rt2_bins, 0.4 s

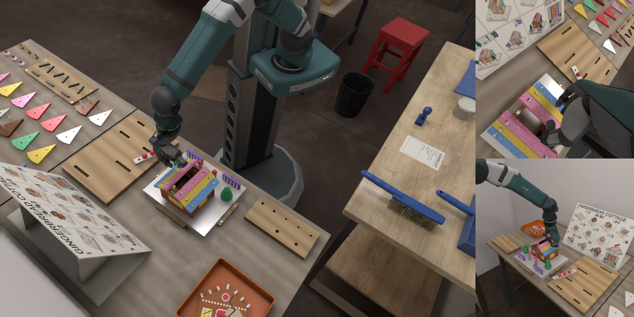R 237 -535 140, 55 22 -80, -72 -35 -60, 19, tips 16 23 107, 17 71 108, 6 43 74. Base. Camera 787 -723 941, -49 36 -79, 52 85 7

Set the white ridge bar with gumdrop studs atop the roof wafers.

0 128 128 128 128 128 128 188 129 123 134 127 134 136 128 129 137 128 128 128
